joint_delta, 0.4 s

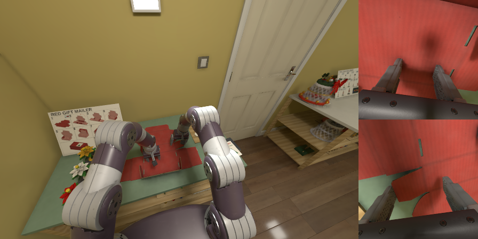R joints -1 39 17 82 18 36 -11, 539 -136 45, 10 19 -98, 2 98 19, 89. L joints -21 39 13 99 -8 21 26, 471 43 16, 14 0 -99, 2 100 0, 60. Torso joints 580. Base. Camera 21 -22 724, 73 -18 -66, -23 -97 0

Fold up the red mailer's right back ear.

R490480490497556543479499 L498514507494482488518501 T499 B500500500
